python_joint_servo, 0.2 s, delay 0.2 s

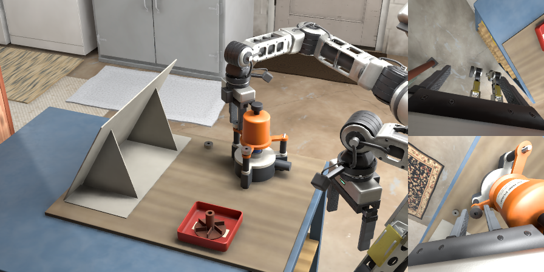R joints 114 67 -105 95 -80 96 -161, 439 -374 140, 0 0 -100, -15 99 0, 36. L joints 128 44 -108 96 117 -97 49, 434 213 233, 0 0 -100, 0 -100 0, 110. Torso joints 349. Base. Camera 949 947 963, -25 -81 -52, -95 30 -1
right.servo_j([1.994, 1.161, -1.840, 1.650, -1.395, 1.680, -2.817])
right.gripper.move(0.036)
left.servo_j([2.237, 0.768, -1.888, 1.668, 2.050, -1.689, 0.853])
left.gripper.move(0.110)
torso.move(0.349)
base.move(0.000, 0.000, 0.000)

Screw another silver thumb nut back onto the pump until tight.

right.servo_j([1.995, 1.162, -1.840, 1.650, -1.395, 1.680, -2.809])
right.gripper.move(0.000)
